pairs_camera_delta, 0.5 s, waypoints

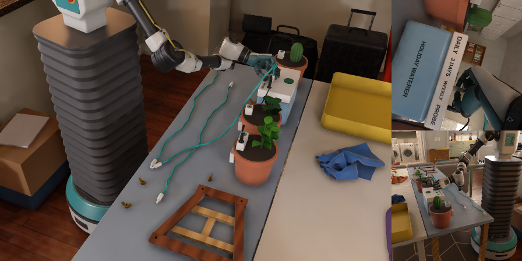R 315 -202 1654, 44 83 -34, 88 -33 33, 2, tips 14 35 105, 18 59 108, 7 45 62, -10 43 55, -22 42 51. Base. Camera 1844, 2 -77 -63

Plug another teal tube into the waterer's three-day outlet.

position x=-2 y=-4 z=+3 rotation rx=+0.1 ry=+0.0 rz=+0.2 grip=+6 thumb thumb_x=+2 thumb_y=-5 thumb_z=+0 index index_x=+0 index_y=+3 index_z=-1 middle middle_x=+0 middle_y=-1 middle_z=+6 ring ring_x=+0 ring_y=-2 ring_z=+4 little little_x=+0 little_y=-2 little_z=+4 | base forward=+0 left=+0 turn_left=+0.0
